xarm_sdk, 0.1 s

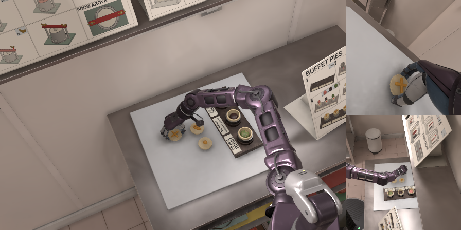R 446 -497 25, 0 0 -100, 93 38 0, 49, tips 12 7 105, 20 69 105, 5 69 106, -9 34 55, -18 33 50. Base. Camera 239 305 1374, 14 -55 -83, -99 -12 -9
arm.set_servo_cartesian([445.6, -496.7, 25.5, 179.8, 0.2, 112.2])
arm.set_gripper_position(521)
arm.move_thumb(12.3, 6.7, 104.7)
arm.move_index(19.7, 68.6, 105.2)
arm.move_middle(5.3, 68.7, 105.8)
arm.move_ring(-8.6, 34.1, 55.0)
arm.move_little(-17.7, 32.6, 49.8)
base.move(0.0, 0.0, 0.0)

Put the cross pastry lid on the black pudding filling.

arm.set_servo_cartesian([445.1, -496.1, 26.7, 179.8, 0.2, 112.2])
arm.set_gripper_position(363)
arm.move_thumb(13.3, 12.7, 104.7)
arm.move_index(19.6, 67.8, 105.1)
arm.move_middle(5.3, 69.3, 104.7)
arm.move_ring(-8.6, 34.1, 53.0)
arm.move_little(-17.7, 32.6, 47.8)
